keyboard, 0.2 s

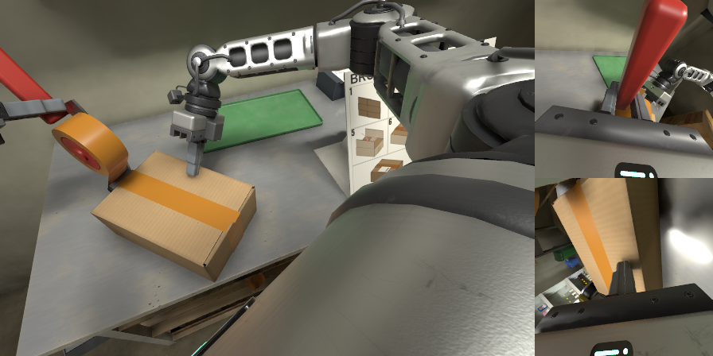R -159 400 325, -24 82 -52, 34 58 74, 0. L -366 256 344, 56 38 73, 80 -47 -37, 22. Base. Head -43 53. Camera 1339, 0 80 60, 100 0 0

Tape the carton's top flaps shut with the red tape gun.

L> a10 f9 w4 k2 l3 x22
